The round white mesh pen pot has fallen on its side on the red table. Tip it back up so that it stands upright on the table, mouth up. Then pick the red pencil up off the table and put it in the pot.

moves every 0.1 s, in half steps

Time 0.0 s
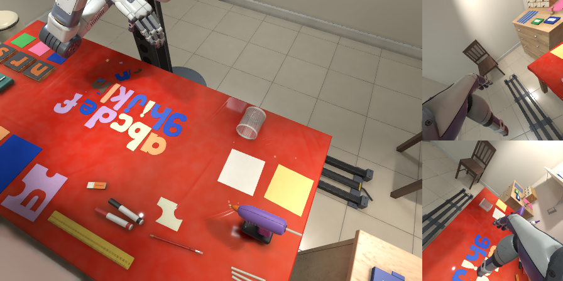C560 R449614411500600500589500454096t515488623i521606624m504606625r487607622l472604602e373627421 L569575456500600500411500546096t515512623i521394624m504394625r487393622l472396602e546563543

hold
hold
R502500495501500497500
R505500485504502494500e507510501
R506500474507504491500e511516500
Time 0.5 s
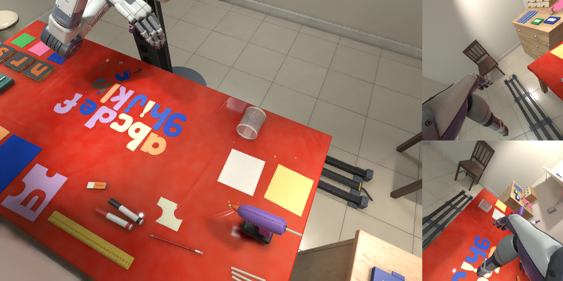C560 R450614409503600502589498454096t515488623i521606624m504606625r487607622l472604602e373628421 L569575456500600500411500546096t515512623i521394624m504394625r487393622l472396602e546563543

R510502463511504489500e514522498
R514504455513506486500e519526499
R518508445515506483500e525532498
R521514437516506480500e532538498
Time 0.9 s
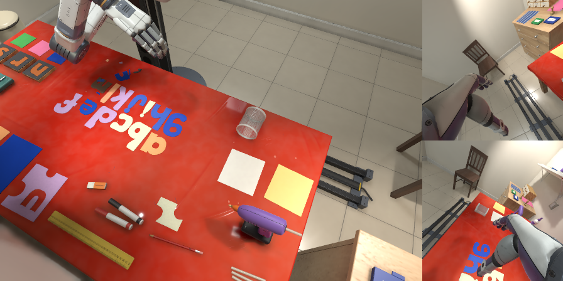C560 R454615399514598512586494450096t515488623i521606624m504606625r487607622l472604602e377633421 L569575456500600500411500546096t515512623i521394624m504394625r487393622l472396602e546563543

R527522430517508480500e538542497
R535530424519508479500e546542496
R544540423520508481500e552542495
R553550424521506483500e560540492
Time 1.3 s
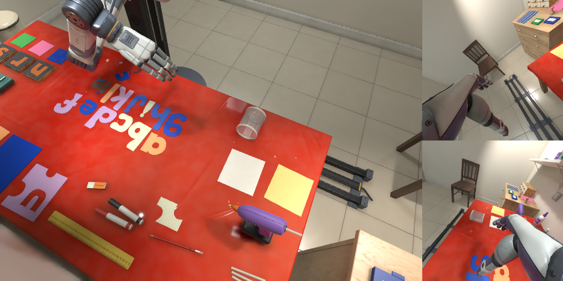C560 R462622383529592525582489444096t515488623i521606624m504606625r487607622l472604602e387642419 L569575456500600500411500546096t515512623i521394624m504394625r487393622l472396602e546563543

R565558427519504483500e568540491
R577564431518502486500e576536490
R589568439517502489500e582530489
R600572449517500493500e587522490
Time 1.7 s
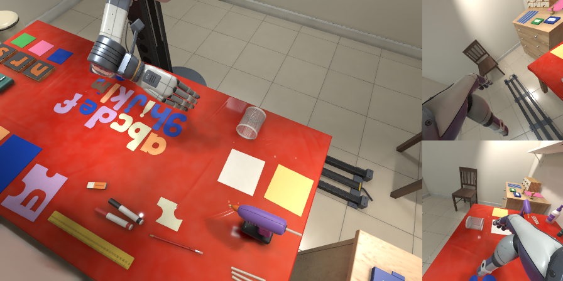C560 R479636370538585538581490442096t515488623i521606624m504606625r487607622l472604602e402649417 L569575456500600500411500546096t515512623i521394624m504394625r487393622l472396602e546563543

R609570461514496496500e589514489
R614566472510494498500e590506488
R616560482507494501500e587502490
R614552491503494503500e583494491
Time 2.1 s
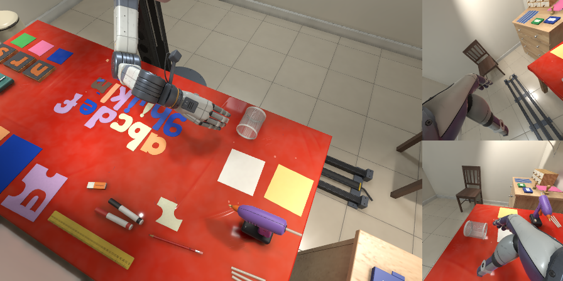C560 R503649364536581547584495445096t515488623i521606624m504606625r487607622l472604602e422650414 L569575456500600500411500546096t515512623i521394624m504394625r487393622l472396602e546563543

R606542499500492504500
R598536502496492506500
R589530506494492507500
R577522507494494507500
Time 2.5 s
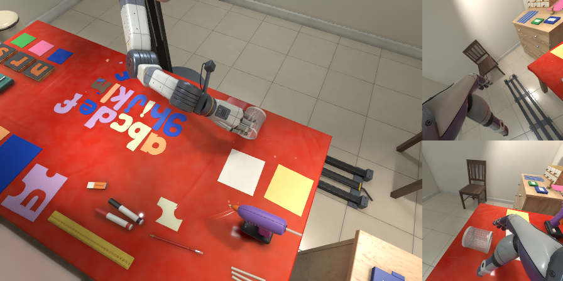C560 R521656365529583547587498450096t515488623i521606624m504606625r487607622l472604602e438646412 L569575456500600500411500546096t515512623i521394624m504394625r487393622l472396602e546563543

R561516507494494507500
R550510505494496507500
R536506504493496505500e524484496
R525504503e514488496
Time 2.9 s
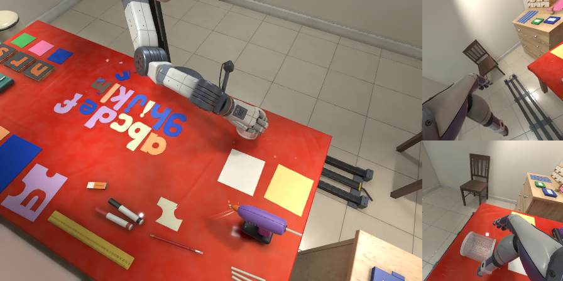C560 R533659366523586545589500454096t515488623i521606624m504606625r487607622l472604602e447642411 L569575456500600500411500546096t515512623i521394624m504394625r487393622l472396602e546563543

R513504499e506494498
R504500500500500500500
hold
hold
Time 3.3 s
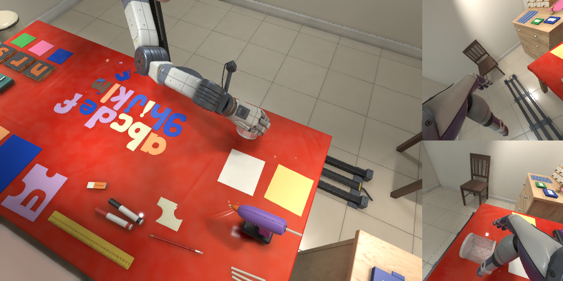C560 R534659366523586545589500454096t515488623i521606624m504606625r487607622l472604602e448641411 L569575456500600500411500546096t515512623i521394624m504394625r487393622l472396602e546563543

hold
R504538514
R507574527498502501500
R509584533
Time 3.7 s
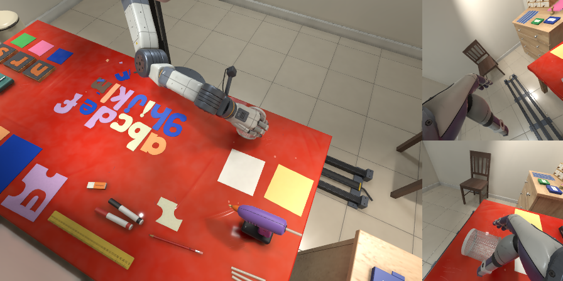C560 R535667369523587544589500454096t515488623i521606624m504606625r487607622l472604602e446646413 L569575456500600500411500546096t515512623i521394624m504394625r487393622l472396602e546563543

R510568524
R510556520
R508544514
R504526509
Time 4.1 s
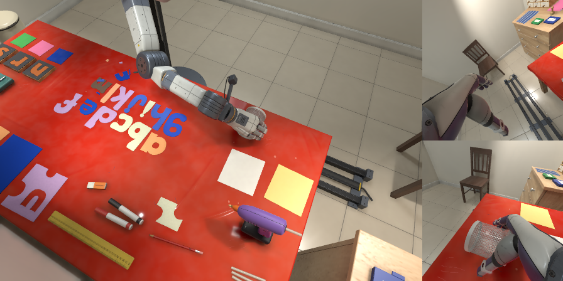C560 R537680373523587544589500454096t515488623i521606624m504606625r487607622l472604602e446651417 L569575456500600500411500546096t515512623i521394624m504394625r487393622l472396602e546563543

R501508502
hold
hold
R500500500t500511501i500489501m500488500r500488500l500491504
hold
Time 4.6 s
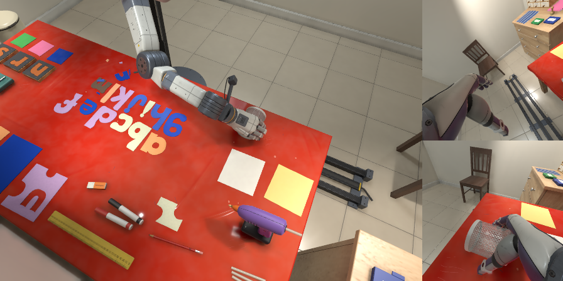C560 R537680373523587544589500454090t515494624i521598626m504600625r488600622l472599605e446651418 L569575456500600500411500546096t515512623i521394624m504394625r487393622l472396602e546563543

Rt500513501i500487500m500488500r500489500l500493503
Rt500512500i500502500m500488500r500488500l501492503
Rt500499500m500488500r500488500l501487503
Rt500501500i500500501m500500499r500499500l500492503
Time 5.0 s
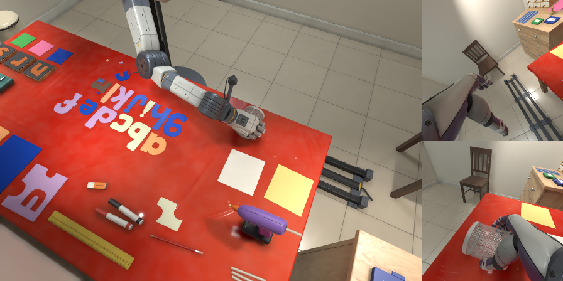C560 R537680373523587544589500454078t516500624i521597626m504589626r487588622l472589608e446651418 L569575456500600500411500546096t515512623i521394624m504394625r487393622l472396602e546563543

Rt499510500i500491500m500501499r501500500l500500501
Rt499520500i500488500m500501500r500499500l500504500
Rt500521500i500489500m500497500r500498500l501499500
Ri500492500m500495500
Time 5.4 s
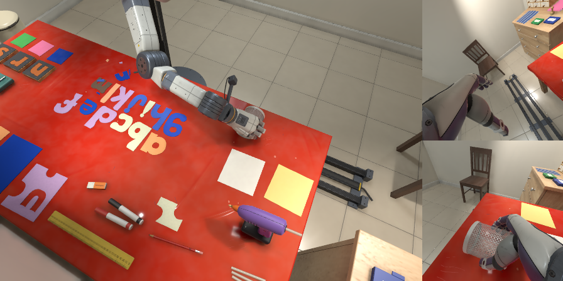C560 R537680373523587544589500454073t516502624i521590626m504590625r488589622l472590609e446651418 L569575456500600500411500546096t515512623i521394624m504394625r487393622l472396602e546563543

R501488502494500502500t500520500i500491500m500494500l501497501
R502466504482500510500t499520500r500497500l501496501
R502456504473500513500l501497501
R504464505468500516500
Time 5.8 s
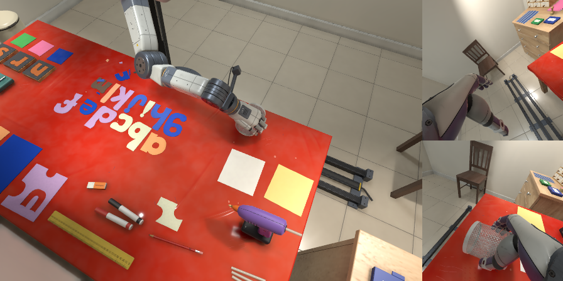C560 R537674373516594531589500454073t517502624i521590625m504589625r488589622l472590609e444650417 L569575456500600500411500546096t515512623i521394624m504394625r487393622l472396602e546563543

R504478505466500517500
R504484505467500518500
R502486506467500518500
R503486507466498517500
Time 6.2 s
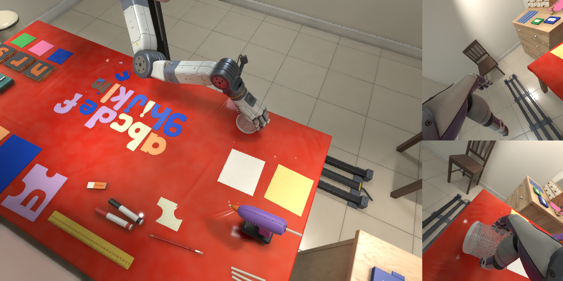C560 R537671373503600506589500454073t517502624i521590625m504589625r488589622l471590609e444649415 L569575456500600500411500546096t515512623i521394624m504394625r487393622l472396602e546563543

R503488507466498517500
R502492506467500518500
R504494505465500519500
R505496507467500518500
